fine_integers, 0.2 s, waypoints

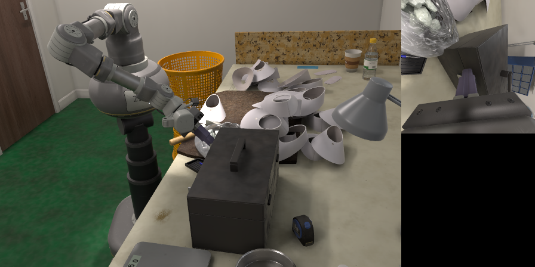R 535 77 152, 62 45 -64, 52 37 77, 0. Camera 1577 -499 798, -79 41 -46, 49 87 -8
53489,7728,15207,11660,22620,10553,0

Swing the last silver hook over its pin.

53700,7475,15269,11671,22554,10545,47
